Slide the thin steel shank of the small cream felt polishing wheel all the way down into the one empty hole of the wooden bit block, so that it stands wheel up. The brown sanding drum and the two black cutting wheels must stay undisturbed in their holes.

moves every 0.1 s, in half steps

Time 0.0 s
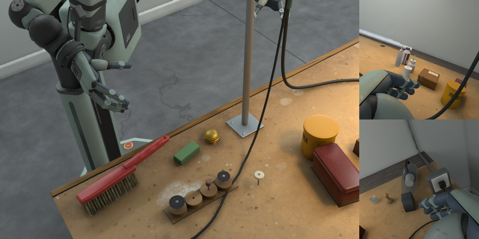C544 R461635417590544510498525403081t513490603i518589604m503590605r489590602e438588491 L552665522468536412407506536081t513510603i518411604m503411605r489410602e502625623

R498500500 L498498500
hold
Ri501500500r500491501
Rm501500500r500464495
Ri502500500m502500500r502446473
Rr502455456
R498498502r502478459
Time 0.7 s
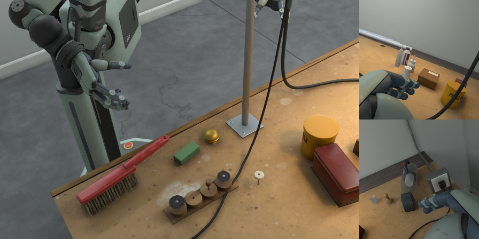C544 R461635417589544510498525403081t513490603i519589604m505590605r491538580e438588491 L552665522468536412407506536081t513510603i518411604m503411605r489410602e502625623

Rr501496477
hold
Ri500499501r500500497
R508506499494494504500t500503501i500494501m500496500e498500500
R528518496483484511500t500507501i500490501m500493500e498500496
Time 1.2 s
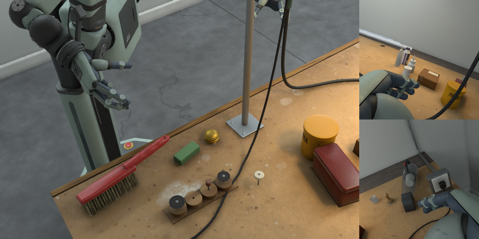C544 R461635417589545510499524403081t513490603i520587605m505589605r491534556e438588491 L552665522468536412407506536081t513510603i518411604m503411605r489410602e502625623

R544526495477478515500t500510501i500489500m500490500e511502489
R549528493475476516500t500511500m500489500e525506482
R549530493475476516500t500511500i500494499m500489500e533510478
R547530493475476516500t500511500i500493500m500488500e527510480
R546528495475476516500t500511500i500490500m500488500e515506487
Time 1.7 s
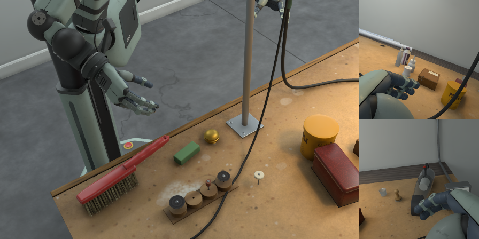C544 R474643415578560517519503402055t513505604i520573605m505573605r491534556e442589486 L552665522468536412407506536081t513510603i518411604m503411605r489410602e502625623

R544528497475476516500t500506500i500497500m500498500e515506487 L496498502
R546528497473476516500t501519497i500491499m500493498r500500498
R548530495473476516500t500501500i500499500m500498500r501500500
R548530495475476516500t500501500i500497500m500496500r500500501
R546530495475476516500t500510498i500493499m500493499r500500499
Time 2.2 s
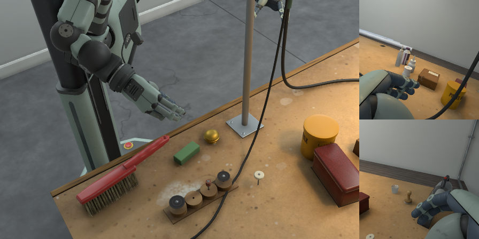C544 R486652414564575517541486410036t513516604i520565605m505565605r492534555e449592482 L552665522468536412407506536081t513510603i518411604m503411605r489410602e502625623

R546530497475476516500t500498500i500499500m500499500r500500501
R546530497475476516500
R546530497475476516500r500500501
R546532499475476516500
R546532499473476516500
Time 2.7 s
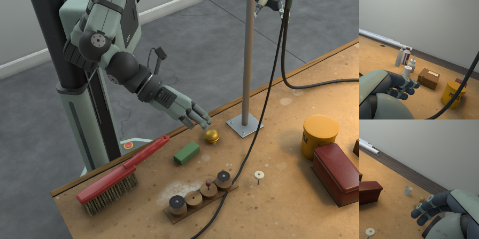C544 R499661413548587511563475427036t513515604i520564605m505564605r492534556e458598479 L552665522468536412407506536081t513510603i518411604m503411605r489410602e501625623

R544530497473476516500e544532497
R544532497475476516500
R546534499475476516500
R544534499475476516500
R544534499475476516500
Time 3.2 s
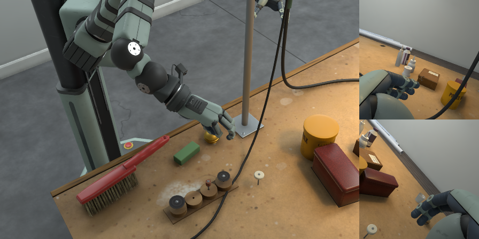C544 R509670412534594500580471447037t513515604i520564605m505564605r492534556e468605479 L552665522468536412407506536081t513510603i518411604m503411605r489410602e501625624

R542534497473476516500
R542536499473476516500
R542536499475476516500
R542538501475476516500
R540538499475476516500
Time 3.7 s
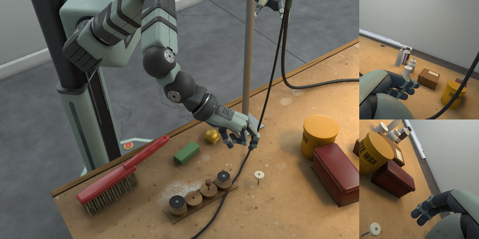C544 R521680411521597484593475473037t513514604i520564605m505564605r492534556e477614479 L552665522468536412407506536081t513510603i518411604m503411605r489410602e501625624

R538542498475476516500
R534542498475478514500
R532540500475478514500e530546508
R524532502481482513500
R514524501487486509500
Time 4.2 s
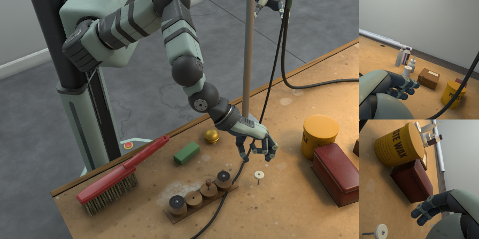C544 R530691410512593467599486498037t513514604i520564605m505564605r492534556e484624481 L552665522468536412407506536081t513510603i518411604m503411605r489410602e501625624

R506514500492492503500
hold
hold
hold
hold
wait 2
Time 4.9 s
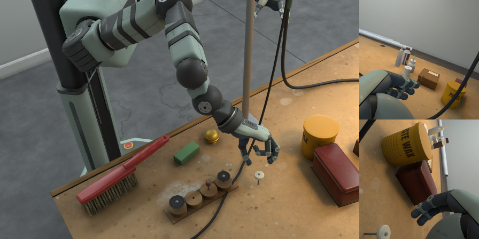C544 R532693410512592463599489503037t513514604i520564605m505564605r492534556e484626481 L552665522468536412407506536081t513510603i518411604m503411605r489410602e501625624

R494496500
hold
hold
hold
R500516496
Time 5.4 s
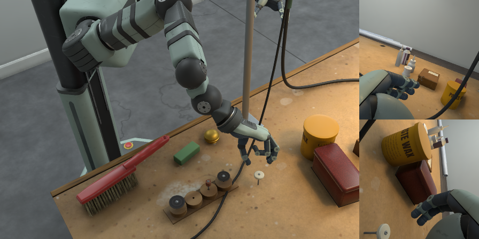C544 R532693409512592463599488503037t513514604i520564605m505564605r492534556e484626481 L552665522468536412407506536081t513510603i518411604m503411605r489410602e501625624

R503532492
R503544492
R502544496
R500536498
R498524502
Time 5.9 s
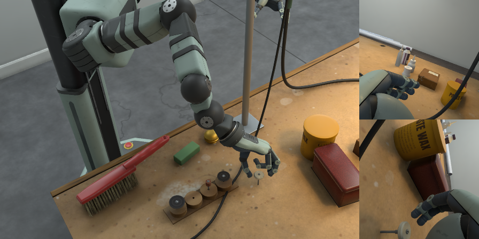C544 R532704408512592463599489503037t513514604i520564605m505564605r492534556e486631478 L552665522468536412407506536081t513510603i518411604m503411605r489410602e501625624

R498514502
R498508502
hold
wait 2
R498498500
R498500498t500502500i500499500m500499500
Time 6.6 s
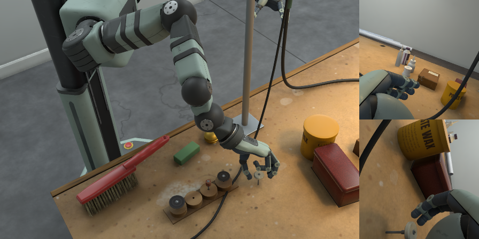C544 R532705408512592463599488503037t513515604i520564605m505564605r492534556e487632478 L552665522468536412407506536081t513510603i518411604m503411605r489410602e501625624

Rt500505500i500495500m500495500
Rt500509500i500492500m500492500
Rt500510500i500490500m500490500
Rt500503500i500499500m500499500r500500499
Rt500498500i501500500m500500501r500500499
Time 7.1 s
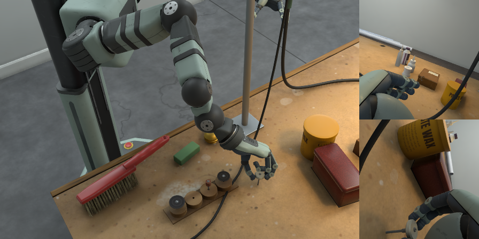C544 R532706408512592463599489503022t513522604i520557605m505556605r492534555e487632477 L552665522468536412407506536081t513510603i518411604m503411605r489410602e501625624

Rt500501500i500498500m500499500
Rt500503499m500497499r500500499
R498496500r500500498
R498482500t500504499i499497499m500497499
R496466500m500498500r500500498
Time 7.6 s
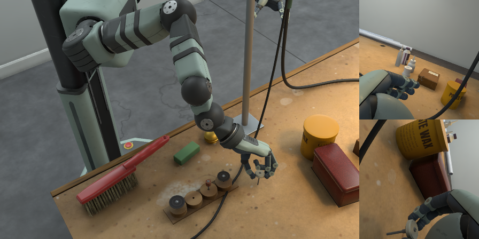C544 R533703408512592463599489503020t513522604i520555605m505554605r492534553e487631477 L552665522468536412407506536081t513510603i518411604m503411605r489410602e501625624

R488448499t500503500r500500498
R474436494r500501498e488472499
R451434483510506499500i500498500
R430440473520512497500
R414458464526518496500
